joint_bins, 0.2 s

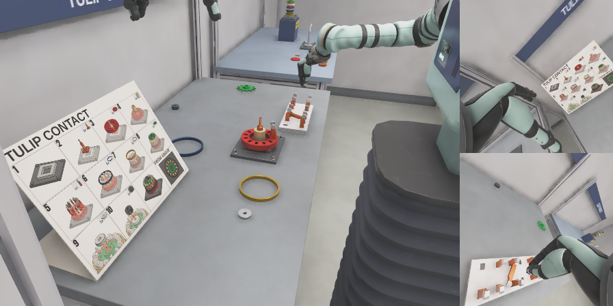R joints -8 70 -4 118 58 -95 105, 358 -490 168, 0 -1 -100, 67 -74 1, 0, tips 13 34 105, 14 44 106, 6 37 62. L joints 91 82 -58 110 116 -106 91, 465 276 501, 0 0 -100, -99 -14 0, 81, tips 13 10 103, 18 -89 104, 3 -89 105. Torso joints 400. Base. Camera 266 685 563, 25 -82 -51, -95 -30 1

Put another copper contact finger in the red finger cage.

132 126 127 115 127 132 125 0 128 125 128 128 130 128 128 128 128 128 127 128 128 128 128 128 255 128 128 128 128 128 128 128 128 128 128 128 128 128
